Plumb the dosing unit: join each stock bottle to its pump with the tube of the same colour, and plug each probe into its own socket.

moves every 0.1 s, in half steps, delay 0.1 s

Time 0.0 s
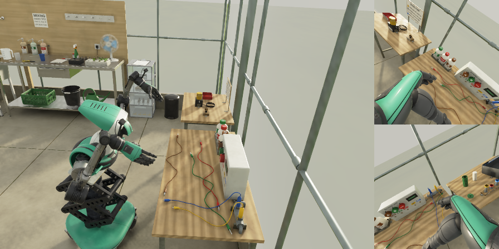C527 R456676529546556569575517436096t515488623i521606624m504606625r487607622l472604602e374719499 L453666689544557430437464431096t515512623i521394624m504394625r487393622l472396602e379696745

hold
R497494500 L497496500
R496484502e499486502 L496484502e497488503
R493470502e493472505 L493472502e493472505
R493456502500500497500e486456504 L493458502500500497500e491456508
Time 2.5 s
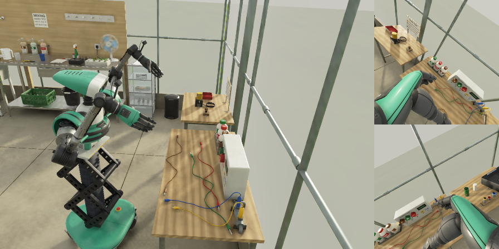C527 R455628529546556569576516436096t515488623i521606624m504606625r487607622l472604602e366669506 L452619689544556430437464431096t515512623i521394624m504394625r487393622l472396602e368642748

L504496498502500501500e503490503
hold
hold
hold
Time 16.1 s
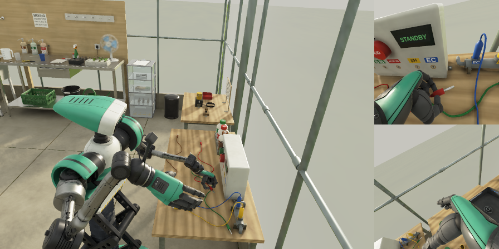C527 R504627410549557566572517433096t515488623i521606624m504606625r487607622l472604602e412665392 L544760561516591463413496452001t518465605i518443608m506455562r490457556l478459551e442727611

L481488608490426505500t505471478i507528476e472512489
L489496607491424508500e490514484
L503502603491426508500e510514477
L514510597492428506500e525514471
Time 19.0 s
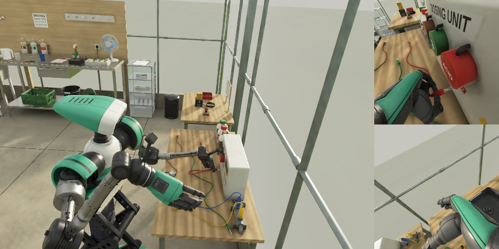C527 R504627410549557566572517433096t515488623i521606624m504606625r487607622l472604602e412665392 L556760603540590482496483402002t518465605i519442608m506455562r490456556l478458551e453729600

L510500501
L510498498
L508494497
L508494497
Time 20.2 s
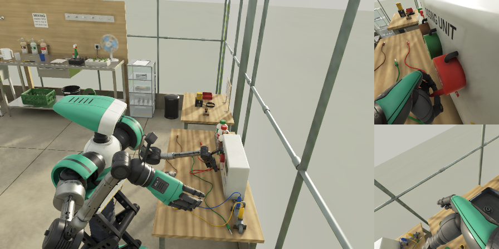C527 R504627410549557566572517433096t515488623i521606624m504606625r487607622l472604602e412665392 L559759603540590482496482402002t518465605i519443608m506455563r490456556l478458551e456728599

hold
hold
L501498498500500497500t503482489i504519487m500500499r499500499
L504498498499498486500
L504500498498496477500t503479487i505521485
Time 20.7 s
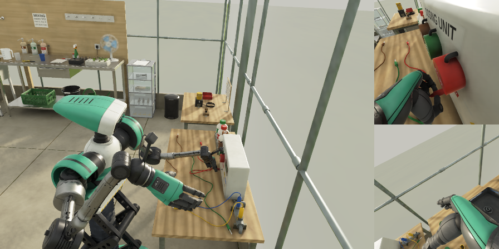C527 R504627410549557566572517433096t515488623i521606624m504606625r487607622l472604602e412665392 L559758603541589482496482402002t518465605i518442608m506455562r490456555l478458551e456728599

L507500498498494472500t504476484i506524482
L510500498499494473500t504473481i506526479m500500501r500500501
L513498498498496475500t505471478i507528476
L515496497498496475500
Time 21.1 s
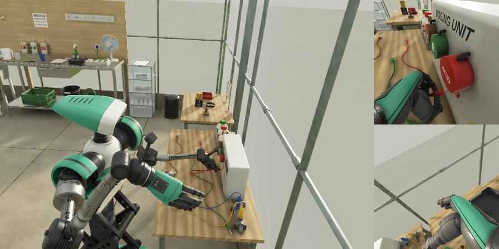C527 R503627410549557566572517433096t515488623i521606624m504606625r487607622l472604602e412665392 L561759603558580484496482402002t517465605i518442608m506455563r490457556l478458551e449732598

L518496497499498480500t506470477i508530475
L518498497499498489500i508530474
L517496499
L520498499
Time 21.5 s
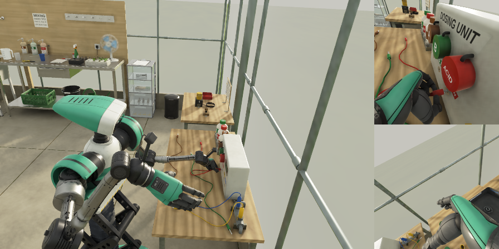C527 R503627410549556566572517433096t515488623i521606624m504606625r487607622l472604602e412665392 L563759602564575484497482402001t516463605i518441608m506455563r490456556l478458551e448733597

L525498498
L528498498
L530498499
L531500498
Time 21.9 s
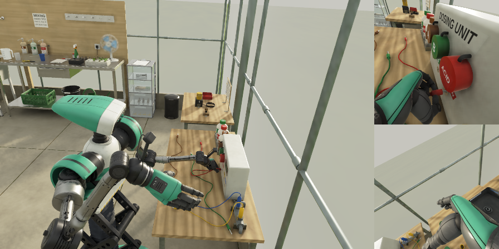C527 R503627410549556566572516433096t515488623i521606624m504606625r487607622l472604602e412665392 L564759602564575485497482402001t514463604i518440607m506455563r490456556l478458551e450733596

L533500499
L535500499t509472480i508532475
L531500498
L530500499
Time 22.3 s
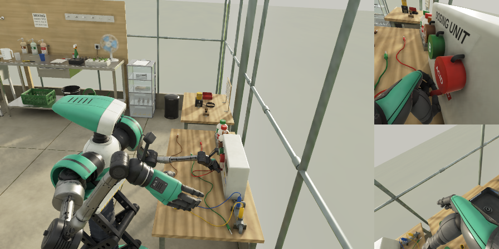C527 R503627410549556566572516433096t515488623i521606624m504606625r487607622l472604602e412665392 L567758602565575485497482402001t514463604i518440608m506454562r490456556l478458551e452732595

L530502499
hold
hold
hold
L518502500e505494507
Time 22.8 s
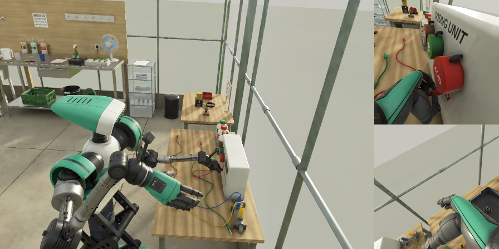C527 R502627410549556566572516433096t515488623i521606624m504606625r487607622l472604602e412665392 L567758602565575485498482402001t514463604i518440607m506454562r490456556l478458551e452732595

L507502501
L499502502
L493502502
L493502502500502500500
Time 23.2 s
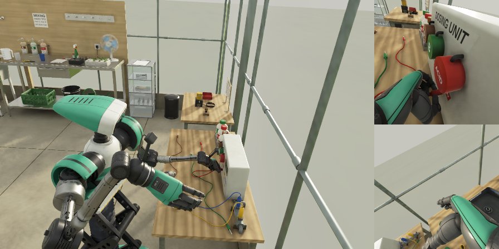C527 R504627410549557566572517433096t515488623i521606624m504606625r487607622l472604602e412665392 L566758602565574484497482402000t515462604i518440608m506455563r490456556l478458551e451732596

L494502500
Lt506475482i507530478
Lt507473479i508532474
hold
L496500502t506475481i507530477m500501501r500501500l500500501
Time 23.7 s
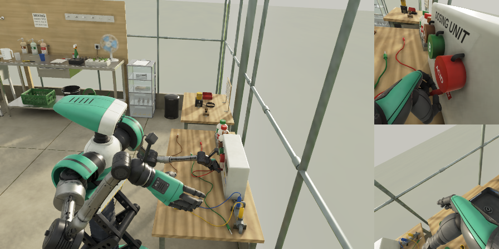C527 R504627410549557566572517433096t515488623i521606624m504606625r487607622l472604602e412665392 L566759602565575484496482402000t516462604i518440608m506455563r490456556l478458551e450732596

Lt504487493i504518489m500501505r500502503l500500503
L493498502t502504501i500500498m500500507r500503507l501502506
L493498502t501510502i499493500m500501509r500502508l501502507
L493498502t501511501i499492499m500501508r500501507
L493496502t500509501i499492500m500501506r500500506l501501503
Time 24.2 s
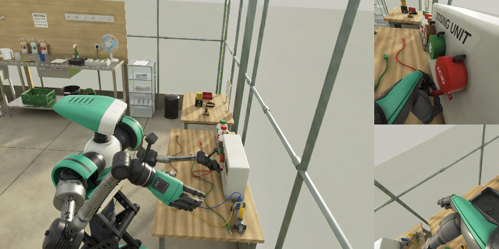C527 R504627410549557566572517433096t515488623i521606624m504606625r487607622l472604602e412665392 L565758602565575484496482402008t517469606i518436607m506456571r490460563l478460557e450732597

L490492502500502500500t500503500i500498500m500500505
L480484501502506501500r500500504
L471480494503516505500t500498500m500499502r500500502
L466482481506530511500t500499500m500499499r500500499
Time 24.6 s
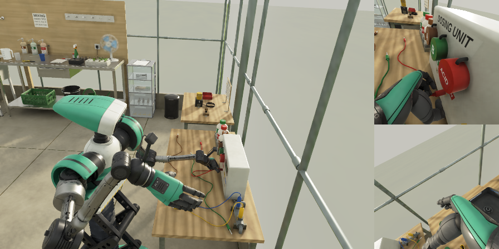C527 R504627410549557566572517433096t515488623i521606624m504606625r487607622l472604602e412665392 L563756602564575483495483402015t517474606i517432608m506457576r490460568l479461559e448732598

L466492466508548518500m500500498e475484544
L467506450512564523500r500500498e481476552
L466516439515576526500e487470555
L464522435516582527500e492466552
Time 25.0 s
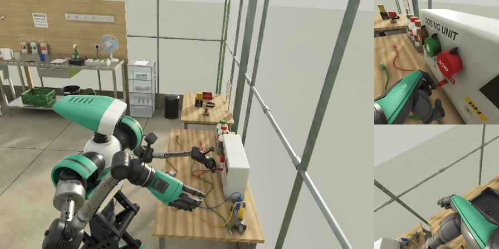C527 R504627410549557566572517433096t515488623i521606624m504606625r487607622l472604602e412665392 L555756594545584469462486409014t517473606i517433608m506457575r490460567l479461559e442728608

L457522434516586524500e494464550
L450520433514586520500e494462547
L441518433511588518500
L436516434511588515500
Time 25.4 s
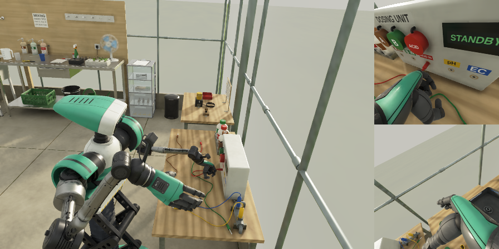C527 R504627410549557566572517433096t515488623i521606624m504606625r487607622l472604602e412665392 L546760582513591462424485437014t517473606i517433608m506457575r490460567l479461559e441723616

L430516437508590512500
L426514439506590508500
L422510443503590505500
L415510445500590506500
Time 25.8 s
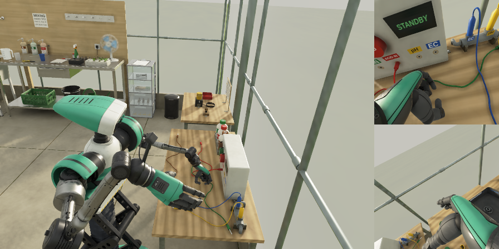C527 R504627410549557566572517433096t515488623i521606624m504606625r487607622l472604602e412665392 L530763569481594471402479498014t517473606i517433608m506457575r490460567l479461559e440714624

L411506447496590502500
L408502450490590499500
L406498453486590498500
L402496455483588496500
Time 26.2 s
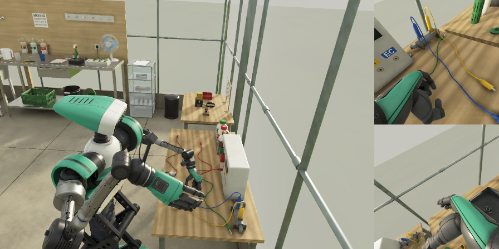C527 R504627410549557566572517433096t515488623i521606624m504606625r487607622l472604602e412665392 L511764559466593484419480556014t517473606i517433608m506457575r490460567l479461559e439710628

L403496459478582495500
L408496463476574495500
L425500470477560496500
L443506477483542496500
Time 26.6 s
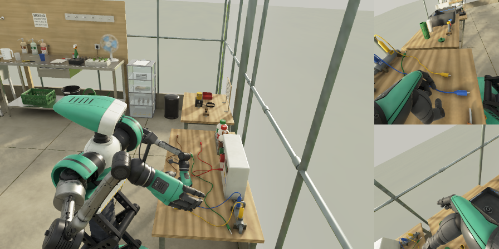C527 R504627410549557566572517433096t515488623i521606624m504606625r487607622l472604602e412665392 L495763552463592491455491589014t517473606i517433608m506457575r490460567l479461559e437709628

L464510487489524498500
L481508494494512500500
L494506498
hold
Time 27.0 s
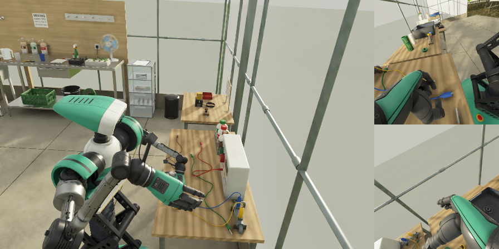C527 R504627410549557566572517433096t515488623i521606624m504606625r487607622l472604602e412665392 L486765548463592490475500597014t517473606i517433608m506457575r490460567l479461559e436711628

hold
hold
L498504499500504500500t500498499i500502499m500500499
L497512495500508500500t501489496i501510496m500500497r500500498l500499499
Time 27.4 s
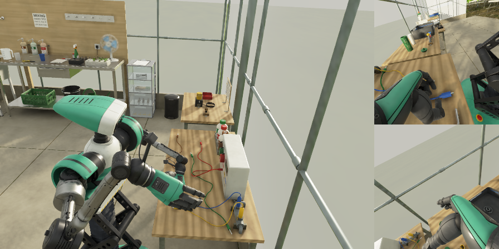C527 R504627410549557566572517433096t515488623i521606624m504606625r487607622l472604602e412665392 L486765548462592490476500597013t517473606i517433607m506457575r490460567l479461559e436711627

L491526489500516500500t500497499i500502499m500500499r500500499l500499500
L488536487502520501500t501490497i502509497m500500498r500499498l500500499
L485542490502516501500t500504502i499496502m500500502r500500501l500500501
L487540494500508500500i499497502r500500501
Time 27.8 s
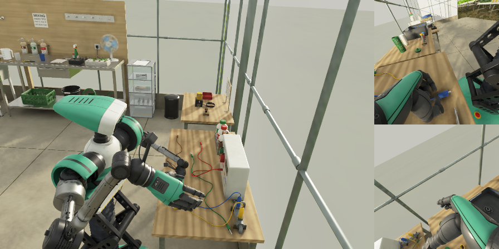C527 R504627410549557566572517433096t515488623i521606624m504606625r487607622l472604602e412665392 L484772546461592495487500599001t518465604i519440605m506457573r490460565l479461559e439715624

L490528499l500500501
L494516500t500503501
hold
Lt500503502i500499501
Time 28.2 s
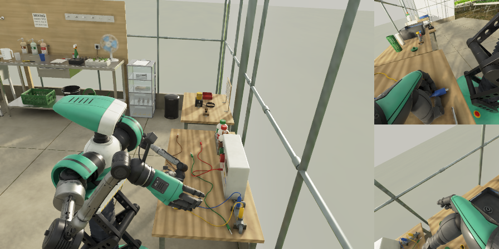C527 R504627410549557566572517433096t515488623i521606624m504606625r487607622l472604602e412665392 L483775546461592495488500599008t518470605i518436607m507457575r490460566l478461560e438716623

L497508500t499503502
Lt499503503i499498502
hold
L494508500t499503503i499497502
L494506500i499497502
Lt499504503i499497502
L493508502i499497502
L493510502t499504503
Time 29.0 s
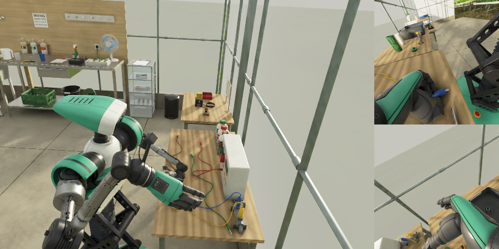C527 R504627410549557566572517433096t515488623i521606624m504606625r487607622l472604602e412665392 L483775545462592495488500599009t517470606i518435608m507457575r490460566l478461560e438716623

hold
Lt500505504
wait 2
L494504500t500498502i500504501
L493500502t501497501i501505500
L494500500i501506499
L497500500500500500500t501497499i501506499
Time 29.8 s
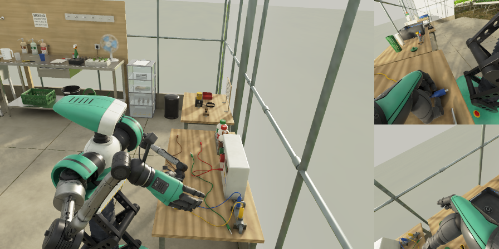C527 R504627410549557566572517433096t515488623i521606624m504606625r487607622l472604602e412665392 L482774546461592496488500599005t517468607i518439608m507457575r490460566l478461560e438716624

Lt500500499i500501500
Lt501490494i502511494m500500498r500500498l501500499
Lt502480488i504519486m500500497r500500497l501500497
Lt502484491i503516489m500500497
